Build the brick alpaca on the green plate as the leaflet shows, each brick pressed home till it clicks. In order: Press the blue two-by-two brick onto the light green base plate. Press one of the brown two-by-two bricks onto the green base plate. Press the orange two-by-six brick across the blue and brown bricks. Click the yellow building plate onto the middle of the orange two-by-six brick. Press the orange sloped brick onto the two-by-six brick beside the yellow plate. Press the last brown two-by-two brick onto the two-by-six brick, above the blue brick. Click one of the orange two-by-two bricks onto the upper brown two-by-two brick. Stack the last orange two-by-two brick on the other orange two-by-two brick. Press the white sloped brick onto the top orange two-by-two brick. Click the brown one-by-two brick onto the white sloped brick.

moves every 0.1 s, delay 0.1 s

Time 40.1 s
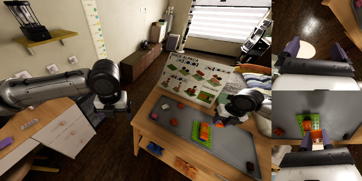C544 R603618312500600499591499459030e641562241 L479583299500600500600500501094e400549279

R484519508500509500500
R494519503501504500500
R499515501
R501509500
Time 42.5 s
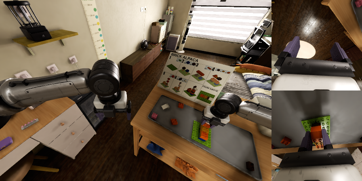C544 R599629314500600499587500451030e639564245 L479583299500600500600500501094e400549279

hold
hold
hold
R500498500500500500507
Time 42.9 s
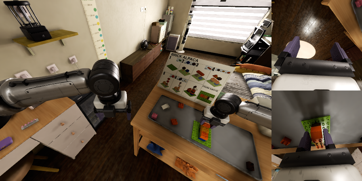C544 R599629314500600499587500451038e639564246 L479583299500600500600500501094e400549279

R500492500
R501485499
R504477496
R509473492
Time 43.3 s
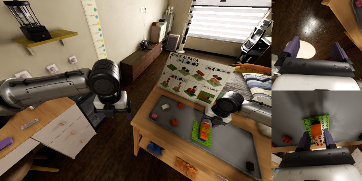C544 R599625314500600499587500450045e639563245 L479583299500600500600500501094e400549279

R521475482500501500500
R532481471
R541488462500502500500
R545493458
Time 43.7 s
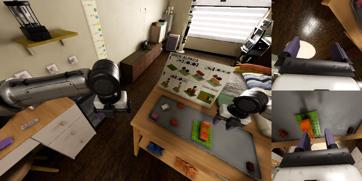C544 R611615303500600499586500449045e646565229 L479583299500600500600500501094e400549279

R546497457500501500500
R546500458500501499500
R546503458500502499500
R546505458
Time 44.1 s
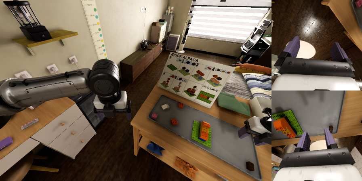C544 R630615286500600500585500448045e651574207 L479583299500600500600500501094e400549279

R546508457499502500500e499529451
R546510458e497527455
R545512459500501500500e494525458
R545515459500501499500e492521460
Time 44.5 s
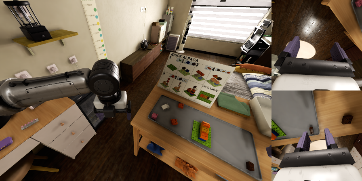C544 R649618268500600500584500446045e650584188 L479583299500600500600500501094e400549279

R543519461500502500500e491518465
R540524463e491515470
R532526471500502500500e492512476
R523526480e494508484
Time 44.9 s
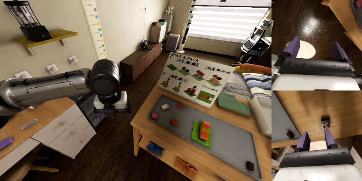C544 R665627254499600500583500444045e647591175 L479583299500600500600500501094e400549279

R512522490e496505490
R505516496
R501508500
R500503500
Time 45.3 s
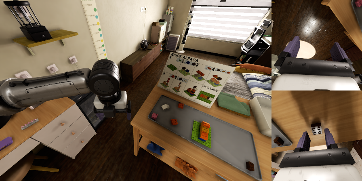C544 R669634251500600500583500444045e646593172 L479583299500600500600500501094e400549279

hold
hold
R499506500
R499512500500501499500
R499515499
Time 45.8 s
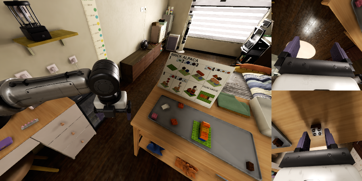C544 R668637251500600500582500443045e646593172 L479583299500600500600500501094e400549279

R500514499500500500473
R500509500
R500504501
R500501501
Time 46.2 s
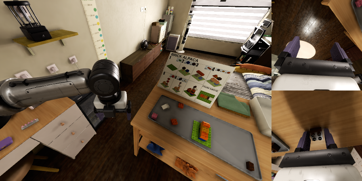C544 R668641251500600500582500443035e646593172 L479583299500600500600500501094e400549279

hold
hold
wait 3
R499492500
R497483501e500501501
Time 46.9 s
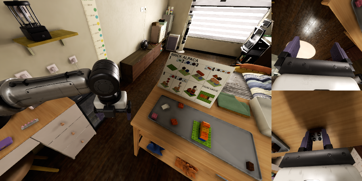C544 R668641251500600500582500443030e646593172 L479583299500600500600500501094e400549279

R490473506e501500503
R481466512e503498508
R468465521500499500500
R457469528500498500500
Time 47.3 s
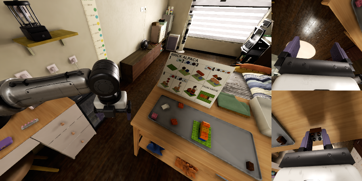C544 R663629254500600500582500443030e647592175 L479583299500600500600500501094e400549279

R450475532
R447480533500498501500
R445486534500498501500e508482538
R445490535500498501500e507479542
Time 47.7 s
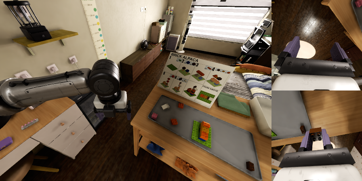C544 R645620265501600500584499445030e650586184 L479583299500600500600500501094e400549279

R444493536e504476546
R444495536500498500500
R444498535500498500500
R444502535500498501500
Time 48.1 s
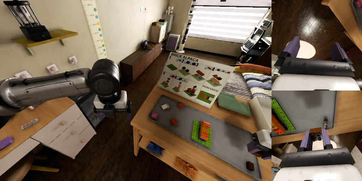C544 R620616281501600500585499448030e651573209 L479583299500600500600500501094e400549279

R445506535
R447509534500498501500
R455515528e482482551
R465518522e484489540
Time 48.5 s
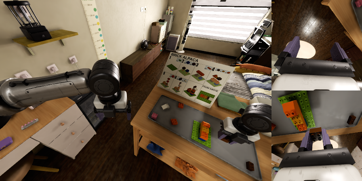C544 R597619294501600499586499450030e645564232 L479583299500600500600500501094e400549279

R481518512501499500500e490496523
R493516505e495501511
R499510501
hold
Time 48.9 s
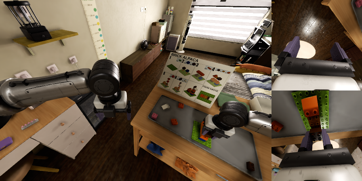C544 R590626299501600500587499451030e642563238 L479583299500600500600500501094e400549279

hold
hold
R501502500
R501504500
R500505500
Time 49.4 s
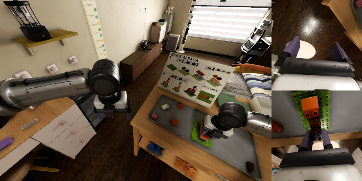C544 R590627299501600500587499451030e642563239 L479583299500600500600500501094e400549279

R499506500
R499509499
R499512498500500501500
R499512498
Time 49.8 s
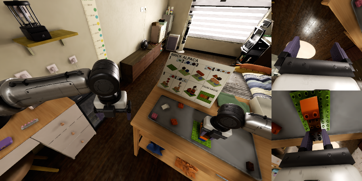C544 R590628299501600500587500451030e642564239 L479583299500600500600500501094e400549279

R499510498
R500506499
R500501500
R500500500
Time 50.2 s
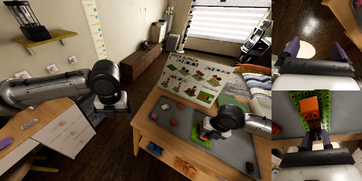C544 R590629299500600500587500451030e642564239 L479583299500600500600500501094e400549279

hold
hold
hold
R500500500500500500510
R500500500500500500508
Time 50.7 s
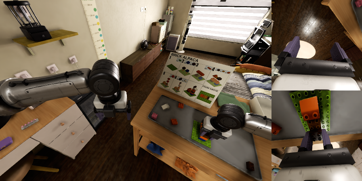C544 R590629299500600500587500451030e642564239 L479583299500600500600500501094e400549279

hold
hold
R500499500500500500506
R500493500
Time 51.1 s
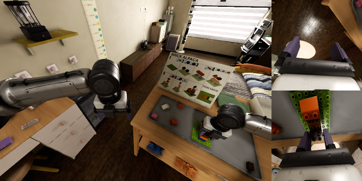C544 R590629299500600500587500451038e642564239 L479583299500600500600500501094e400549279

R499485501
R495477504500497500500
R489472508500493500500
R478476517500489500500e486483522
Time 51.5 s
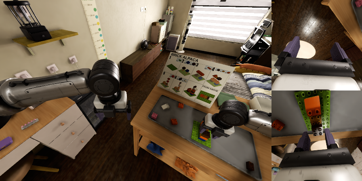C544 R588620300500600500589500455046e641562240 L479583299500600500600500501094e400549279

R467486524500485500500
R458499531500482500500
R454511533500480500500
R455521533500481500500
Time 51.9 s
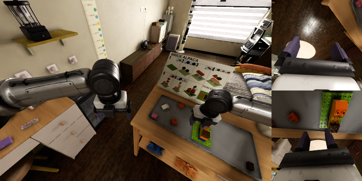C544 R575617310500600500596500473046e634557251 L479583299500600500600500501094e400549279

R459526529500482500500e464504541
R468528523500485500500
R478527516501488500500
R489523508
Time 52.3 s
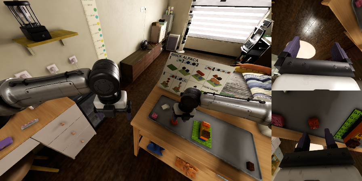C544 R559629322500600499600500499046e618560270 L479583299500600500600500501094e401549279

R496516503500497500500
R500508501
hold
hold
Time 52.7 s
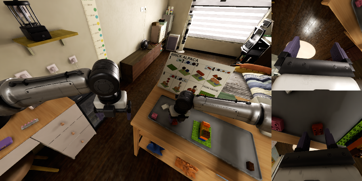C544 R558633322500600499600500502046e616562272 L479583299500600500600500501094e400549279

hold
R502507501
R504513501501501501500
R504517501
R502516500500500500473
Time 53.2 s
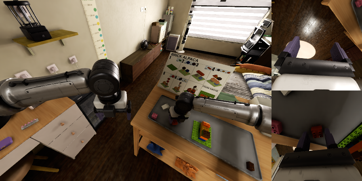C544 R559638323500600500600500501046e617565272 L479583299500600500600500501094e400549279

R500511500
R499505500500500500500
R500501500
hold
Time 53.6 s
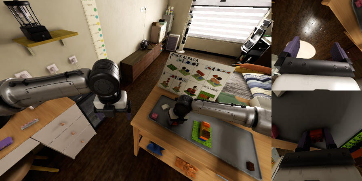C544 R559641323500600500600500501039e616566272 L479583299500600500600500501094e400549279

hold
hold
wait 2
R500493500
R501483499500501500500
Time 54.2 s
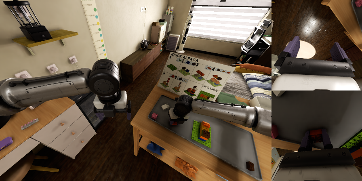C544 R559641323500600500600500501031e616566272 L479583299500600500600500501094e400549279

R506471496500504500500e508484491
R512463492500507500500e513479485
R523458484500511500500e522478475
R532458477500514500500
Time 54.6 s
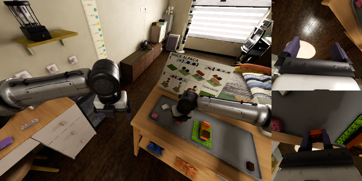C544 R561630321500600500600500496031e619561269 L479583299500600500600500501094e400549279

R540463470499517500500
R544471467499519500500
R544484467499520500500
R542497469500519500500
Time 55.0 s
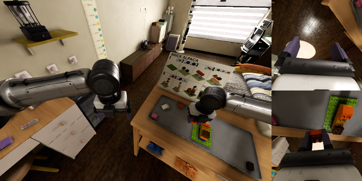C544 R576615310500600500596501473031e633556252 L479583299500600500600500501094e400549279

R532513476500516499500
R521522484500512499500
R510523493
R504517498e502503497
